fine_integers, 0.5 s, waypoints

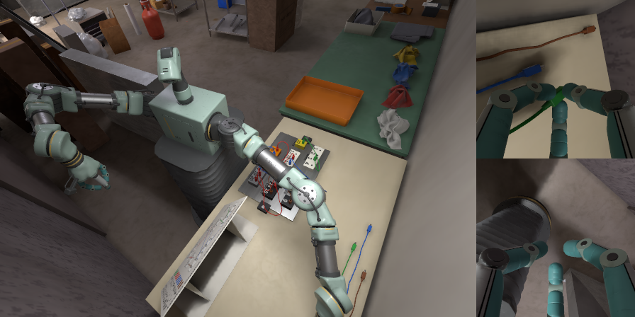R 436 -120 299, 0 0 -100, 0 -100 0, 23, tips 0 -19 146, 17 9 147, -17 10 147. L 530 747 62, 64 13 -76, 75 15 65, 11, tips 0 17 146, 11 -2 143, -11 -1 143. Base. Camera 497 575 947, -47 -36 -80, -49 87 -10
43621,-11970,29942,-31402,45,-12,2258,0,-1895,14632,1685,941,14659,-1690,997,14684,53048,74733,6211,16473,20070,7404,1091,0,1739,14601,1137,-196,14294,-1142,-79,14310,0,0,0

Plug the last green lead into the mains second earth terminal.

43593,-11995,29956,-31401,45,-11,2266,0,-1903,14632,1697,938,14655,-1658,979,14669,52999,74795,8815,16476,20084,7387,0,0,1696,14581,-403,204,13406,521,151,13418,3,-5,-7
